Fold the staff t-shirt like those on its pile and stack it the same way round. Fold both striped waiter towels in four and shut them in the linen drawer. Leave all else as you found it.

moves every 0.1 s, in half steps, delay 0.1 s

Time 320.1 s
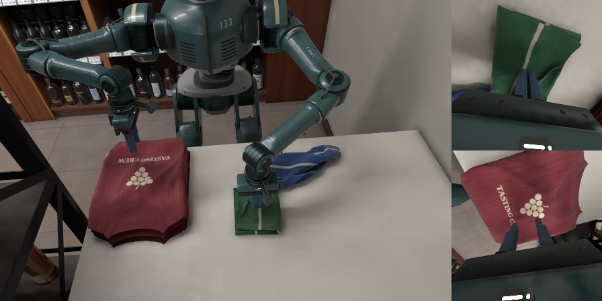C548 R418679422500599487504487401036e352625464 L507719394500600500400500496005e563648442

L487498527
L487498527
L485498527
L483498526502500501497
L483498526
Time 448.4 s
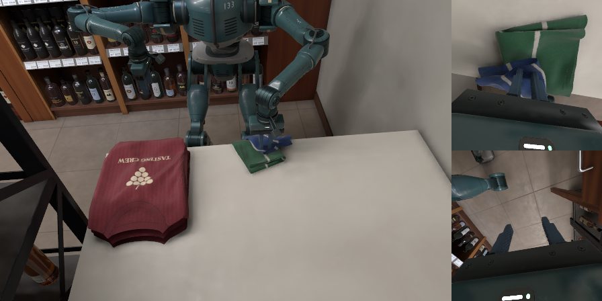C548 R409699516500600501494501400060e349645561 L519720454500600499400500496018e565656513

R500520500e500526500 L500502500e500516500
R500514500e500516500 Le500510500
R500508500
hold
R500502500
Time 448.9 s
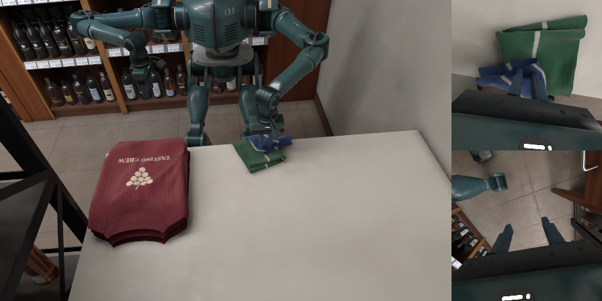C548 R409702516500600501494501400060e349649561 L519720454500600500400500496018e566658513

hold
hold
hold
hold
hold
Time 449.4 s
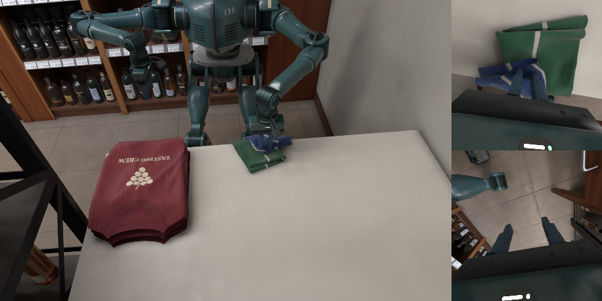C548 R409702516500600501494501400060e349649561 L519720454500600500400500496018e566658513

hold
hold
hold
hold
hold
